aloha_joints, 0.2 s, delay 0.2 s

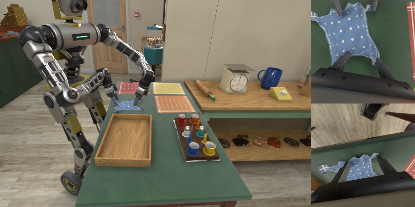R joints 33 4 -92 109 16 -92 63, 237 100 16, 29 20 -94, -57 82 0, 79. L joints 43 38 -65 94 72 -95 -119, 354 173 16, -34 -8 -94, -21 98 0, 77. Torso joints 428. Base. Camera 909 -700 543, -38 80 -46, 89 45 4
[0.747, 0.669, -1.127, 1.633, 1.256, -1.657, -2.081, 0.70, 0.584, 0.074, -1.603, 1.899, 0.273, -1.607, 1.093, 0.72, 0.428, 0.000, 0.000, 0.000]

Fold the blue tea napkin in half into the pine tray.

[0.742, 0.663, -1.131, 1.616, 1.249, -1.646, -2.091, 0.70, 0.579, 0.075, -1.606, 1.883, 0.269, -1.591, 1.091, 0.72, 0.427, 0.000, 0.000, 0.000]
